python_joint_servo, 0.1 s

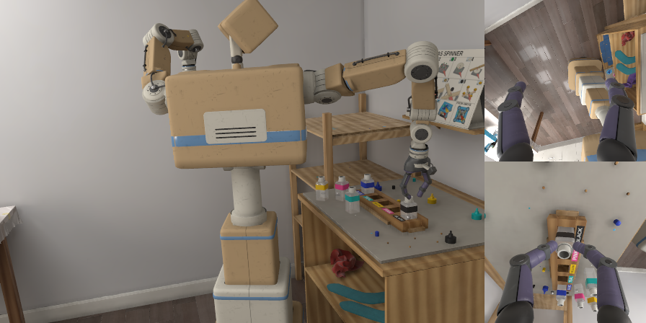R joints 56 120 -109 116 -29 0 -30, 92 -573 144, 18 3 -98, -36 93 -3, 24, tips 0 -21 146, 0 20 147. L joints 138 13 -142 72 -71 55 -134, 454 280 450, 0 0 -100, 0 -100 0, 126, tips 0 75 146, 0 -74 147. Torso joints 628. Base. Camera -1441 -237 679, 96 16 -24, 15 -99 -8
right.servo_j([0.970, 2.088, -1.897, 2.024, -0.501, -0.007, -0.531])
right.gripper.move(0.024)
right.move_thumb(0.000, -0.021, 0.146)
right.move_index(0.000, 0.020, 0.147)
left.servo_j([2.410, 0.224, -2.487, 1.255, -1.241, 0.965, -2.339])
left.gripper.move(0.126)
left.move_thumb(0.000, 0.075, 0.146)
left.move_index(0.000, -0.074, 0.147)
torso.move(0.628)
base.move(0.000, 0.000, 0.000)

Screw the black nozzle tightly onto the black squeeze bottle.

right.servo_j([0.901, 2.079, -1.962, 1.921, -0.432, 0.057, -0.935])
right.gripper.move(0.043)
right.move_thumb(0.000, -0.031, 0.146)
right.move_index(0.000, 0.031, 0.147)
left.servo_j([2.408, 0.221, -2.488, 1.251, -1.241, 0.967, -2.340])
